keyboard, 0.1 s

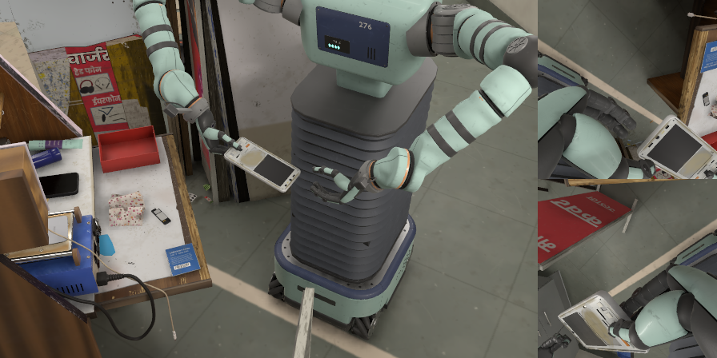R -80 842 1034, 84 0 -54, -1 100 0, 0, tips 13 33 104, 17 42 105, 2 41 104. L 93 841 931, -85 0 53, 0 -100 0, 35, tips 13 -15 104, 18 -64 105, 3 -63 105. Camera 1034, -1 67 74, 100 1 0

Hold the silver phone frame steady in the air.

L> a10 f9 w7 i3 j2
